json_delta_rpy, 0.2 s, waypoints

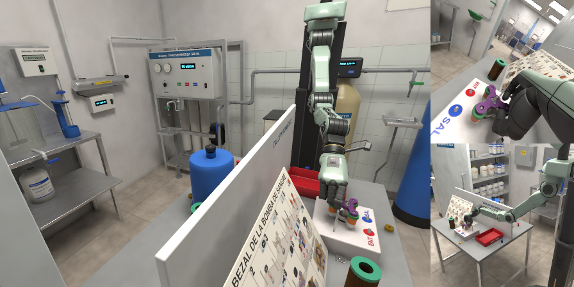R 834 174 110, 12 11 -99, 99 -4 12, 14, tips 22 33 129, 23 79 131, 8 53 89, -13 49 79. Base. Camera 1500 119 576, -80 -46 -38, -48 87 -5

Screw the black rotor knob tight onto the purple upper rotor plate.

{"arm": {"position": {"x": 0.0, "y": 0.0, "z": 30.0}, "rotation": {"roll": -0.1, "pitch": 0.0, "yaw": 0.0}, "thumb": {"thumb_x": -0.1, "thumb_y": 0.4, "thumb_z": -0.1}, "index": {"index_x": -0.1, "index_y": 0.3, "index_z": 0.0}, "middle": {"middle_x": 0.0, "middle_y": -0.1, "middle_z": -0.2}, "ring": {"ring_x": 0.0, "ring_y": 0.1, "ring_z": 0.2}}, "base": {"forward": 0.1, "left": -0.1, "turn_left": 0.0}}
